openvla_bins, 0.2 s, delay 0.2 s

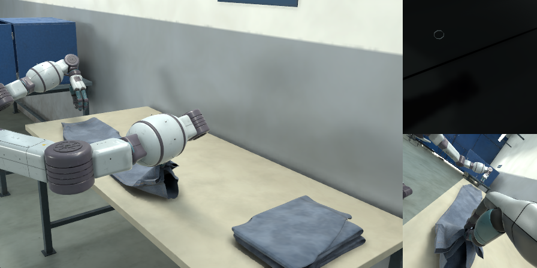R -150 95 1578, -20 83 53, -56 -54 63, 0, tips 21 44 153, 29 63 155, 6 63 154. L -660 -150 2340, 3 97 22, -60 -16 78, 50, tips 22 -23 154, 30 -93 155, 6 -93 155. Base. Camera 733, 3 -95 -32

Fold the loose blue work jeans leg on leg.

124 117 130 126 129 125 0 128 128 128 128 128 128 128 128 128 128 128 128 128 128 128 106 128 128 128 128 128 128 128 128 128 128 128 128
